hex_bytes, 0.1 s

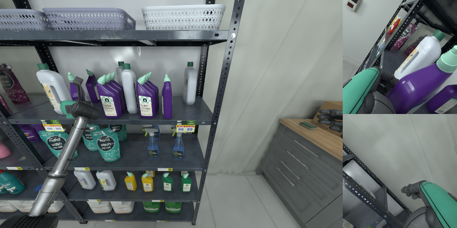R 398 148 237, -79 25 57, 58 0 81, 96, tips 16 -18 120, 21 110 122, 4 111 123, -12 112 119, -28 109 99. L -436 207 514, -22 26 94, 97 1 23, 44, tips 15 -17 124, 20 -76 126, 4 -75 126, -13 -73 122, -27 -72 109. Base. Camera 299, 0 46 89, 100 0 0

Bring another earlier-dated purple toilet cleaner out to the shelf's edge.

80080080080080080000080080080080080080080080080080080080080080080081B80187C8A37FC7C8B24800800800800800800800800800800800800800800800800800800
